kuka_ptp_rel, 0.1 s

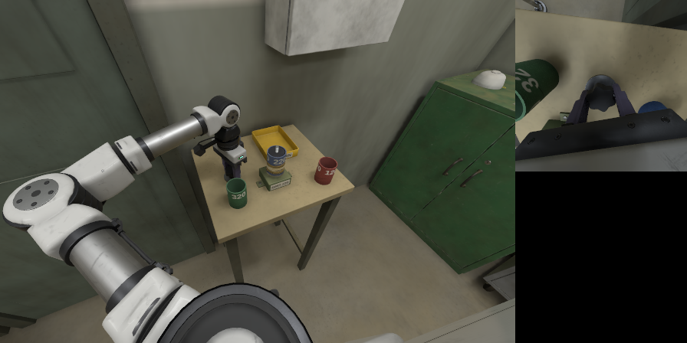R joints -48 96 86 110 83 92 1, 708 -55 21, 1 0 -100, 89 46 1, 42. Torso joints 526. Camera 247 -21 498, 67 -18 -72, -26 -97 0

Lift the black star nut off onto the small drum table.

PTP_REL {A1 0.01, A2 -0.07, A3 0.03, A4 -0.06, A5 -0.02, A6 0.00, A7 0.32}
GRIP(32.0)
